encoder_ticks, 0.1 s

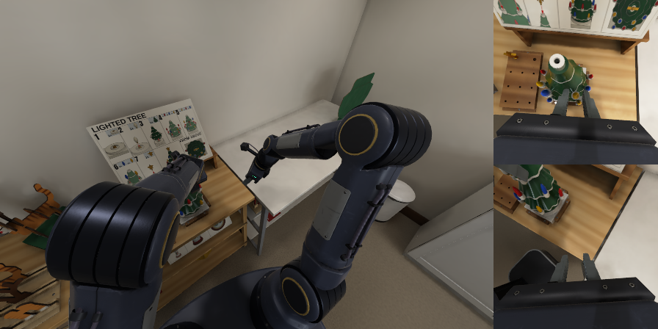R joints -5 17 -17 111 14 36 -71, 468 -224 184, 30 33 -89, 73 -68 0, 28. L joints -65 51 -46 96 -4 34 45, 521 0 188, 45 10 -89, 21 -98 0, 26. Torso joints 525. Base. Camera 47 -35 741, 64 -29 -71, -41 -91 0
1988,2239,1857,3315,2208,2454,1244,28,1304,2623,1525,3140,2005,2434,2561,26,525,0,0,2048

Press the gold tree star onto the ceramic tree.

1988,2239,1858,3316,2208,2454,1244,28,1296,2617,1522,3143,2004,2440,2563,26,525,0,0,2048
